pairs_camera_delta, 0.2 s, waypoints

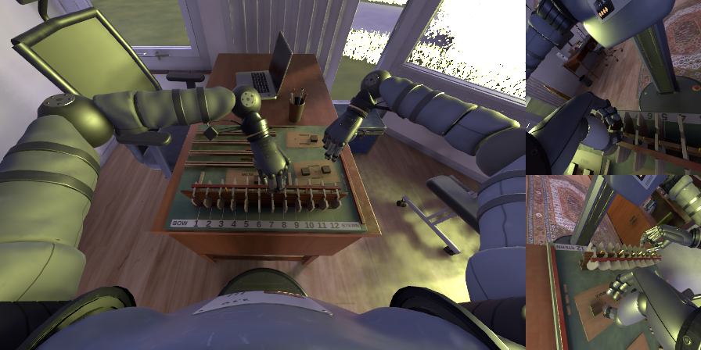R 244 -68 593, 0 58 81, -73 56 -40, 18, tips 15 31 124, 24 64 125, 6 63 125, -10 40 66, -21 39 59. L 14 28 492, 4 63 77, -58 -62 53, 18, tips 15 -30 125, 24 -63 125, 6 -63 125, -10 -40 66, -22 -38 59. Base. Head 0 54. Camera 567, 0 -58 -82

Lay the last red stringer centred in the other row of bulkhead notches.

R: position x=+24 y=-24 z=+23 rotation rx=+0.5 ry=+7.8 rz=+11.0 grip=-1 thumb thumb_x=+0 thumb_y=+0 thumb_z=+0 index index_x=+0 index_y=+0 index_z=+0 middle middle_x=+0 middle_y=-1 middle_z=+0 ring ring_x=+0 ring_y=+0 ring_z=+0 little little_x=+0 little_y=+0 little_z=-1 | L: position x=+64 y=+7 z=-5 rotation rx=-1.0 ry=-5.3 rz=-10.3 grip=-1 thumb thumb_x=+0 thumb_y=+0 thumb_z=+0 index index_x=+0 index_y=+0 index_z=+0 middle middle_x=+0 middle_y=+0 middle_z=+0 ring ring_x=+0 ring_y=+0 ring_z=+0 little little_x=+0 little_y=+0 little_z=+0 | base forward=+0 left=+0 turn_left=+0.0
